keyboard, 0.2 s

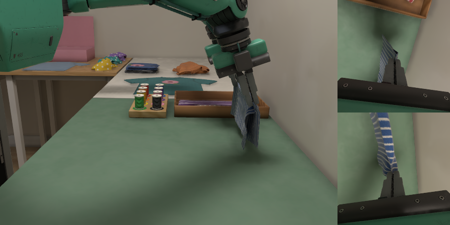R 186 177 678, 34 94 -1, 94 -34 -4, 2. L 193 177 877, 35 94 -1, 94 -35 -2, 2. Base. Camera 321, 0 29 96, 100 -1 0

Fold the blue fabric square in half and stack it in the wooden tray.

R> a4 f4 l1 x2 L> a4 f3 l1 x2
